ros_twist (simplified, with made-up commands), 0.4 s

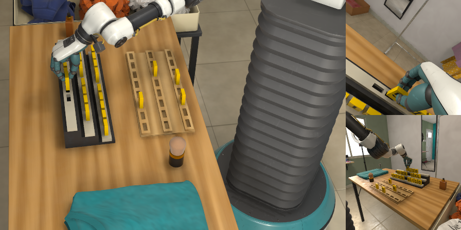R 507 -593 140, 2 -3 -100, 68 -73 3, 6, tips 15 36 125, 23 58 126, 6 57 126, -10 43 56, -22 42 51. Base. Camera 1541 267 1322, -64 -30 -71, -48 87 6

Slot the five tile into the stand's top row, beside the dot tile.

twist: {linear: {x: 0.001, y: -0.001, z: -0.018}, angular: {x: -0.01, y: 0.02, z: 0.00}}
gripper: {position: 0.000}
thumb: {thumb_x: 0.000, thumb_y: 0.000, thumb_z: 0.000}
index: {index_x: 0.000, index_y: 0.000, index_z: 0.000}
middle: {middle_x: 0.000, middle_y: 0.000, middle_z: 0.000}
ring: {ring_x: 0.000, ring_y: 0.000, ring_z: 0.000}
little: {little_x: 0.000, little_y: 0.000, little_z: 0.000}
cmd_vel: {linear: {x: 0.000, y: 0.000}, angular: {z: 0.000}}
